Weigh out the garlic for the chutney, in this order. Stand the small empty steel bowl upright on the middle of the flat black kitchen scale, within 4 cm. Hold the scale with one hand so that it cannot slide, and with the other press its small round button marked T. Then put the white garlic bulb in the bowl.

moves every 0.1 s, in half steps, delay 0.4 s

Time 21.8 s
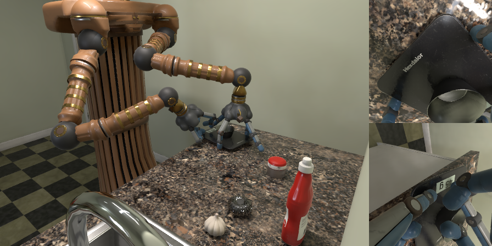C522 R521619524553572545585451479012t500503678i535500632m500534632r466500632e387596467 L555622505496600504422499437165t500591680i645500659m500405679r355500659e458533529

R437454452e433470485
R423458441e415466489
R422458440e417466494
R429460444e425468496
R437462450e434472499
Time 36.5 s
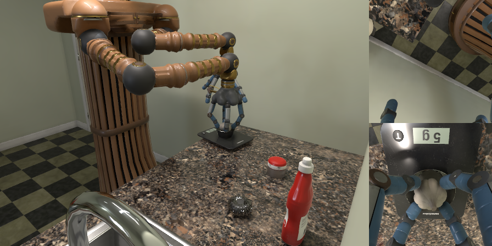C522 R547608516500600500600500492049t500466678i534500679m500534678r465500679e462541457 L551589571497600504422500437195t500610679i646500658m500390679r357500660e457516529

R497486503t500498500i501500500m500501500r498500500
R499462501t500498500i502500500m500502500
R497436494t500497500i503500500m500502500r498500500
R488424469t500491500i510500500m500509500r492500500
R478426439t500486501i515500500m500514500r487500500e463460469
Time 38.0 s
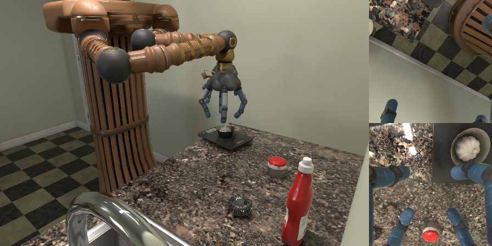C522 R539586491500600501600500492094t500443679i557500679m500557679r443500679e446528446 L551589571497600504422500437195t500610679i646500658m500390679r357500660e457516529

hold
hold
hold
hold
hold
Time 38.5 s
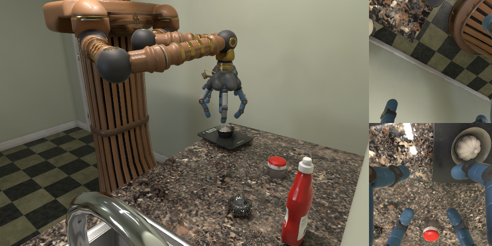C522 R539586491500600500600500492094t500443679i557500679m500557679r443500679e446528446 L551589571497600504422500437195t500610679i646500658m500390679r357500660e457516529

hold
hold
hold
hold
hold
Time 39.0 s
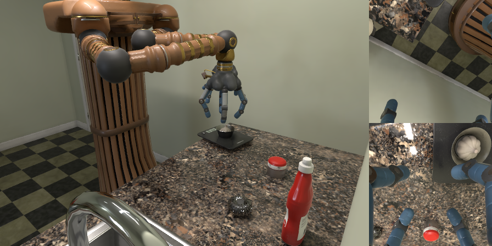C522 R539586491500600500600500492094t500443679i557500679m500557679r443500679e446528446 L551589571497600504422500437195t500610679i646500658m500390679r357500660e457516529

hold
hold
hold
hold
hold
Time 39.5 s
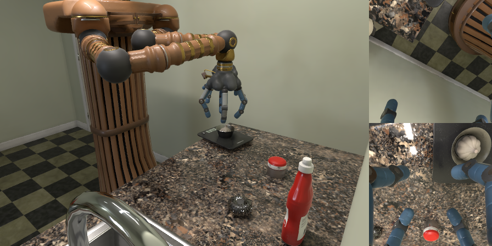C522 R539586491500600500600500492094t500443679i557500679m500557679r443500679e446528446 L551589571497600504422500437195t500610679i646500658m500390679r357500660e457516529

done
